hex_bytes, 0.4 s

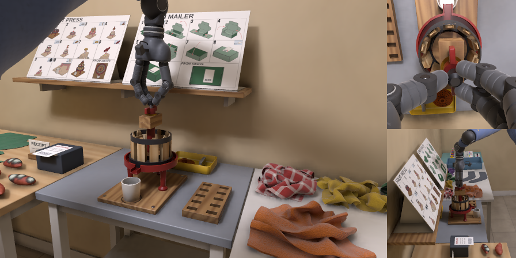R -125 102 789, -4 100 4, -91 -5 41, 7, tips 0 -15 176, 15 15 177, -15 15 178. Base. Camera 395, 1 24 97, 100 -3 0

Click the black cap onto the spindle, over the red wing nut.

8047FB86E800800800FFF800800800800800800800800800800800800
